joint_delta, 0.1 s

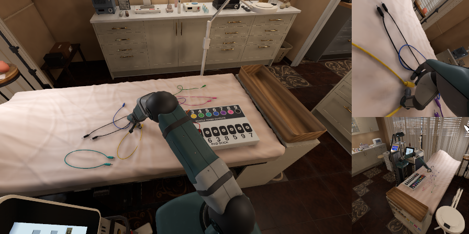R joints -24 61 81 0 -16, 678 276 0, 10 -14 -98, 80 60 0, 16, tips 17 25 106, 17 69 108, 6 43 75. Torso joints 620. Base. Head -12 49. Camera 16 156 798, 64 -14 -75, -21 -98 0

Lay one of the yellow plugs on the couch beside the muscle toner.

R501504498498500501t500500500i500500500m500500500 B500500500
